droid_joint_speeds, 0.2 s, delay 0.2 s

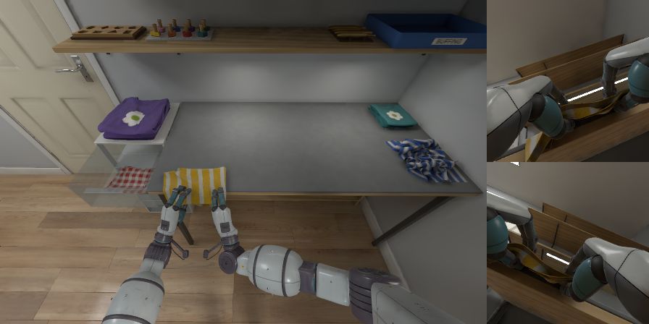R joints 40 19 -83 81 -105 -80 125, 586 108 809, 98 21 -7, 7 1 100, 7, tips 22 39 153, 29 64 155, 6 70 155. L joints 3 14 -2 88 -4 52 21, 589 232 810, 95 -31 -8, -8 1 -100, 8, tips 22 -44 152, 30 -72 154, 6 -74 154. Torso joints 521. Base. Head 0 49. Camera 163 0 1492, 66 0 -75, 0 -100 0

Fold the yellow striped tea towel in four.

[-0.01, 0.00, 0.00, 0.01, 0.00, 0.00, -0.01, 1.00, 0.000, 0.018, -0.003, 0.000, 0.000, 0.000, 0.000, -0.017, -0.003, 0.00, 0.00, 0.00, 0.01, 0.00, -0.01, 0.00, 0.87, 0.000, 0.000, 0.000, 0.000, 0.000, 0.000, 0.000, 0.000, 0.000, 0.000, 0.000, 0.000, 0.00, 0.00, 0.00]
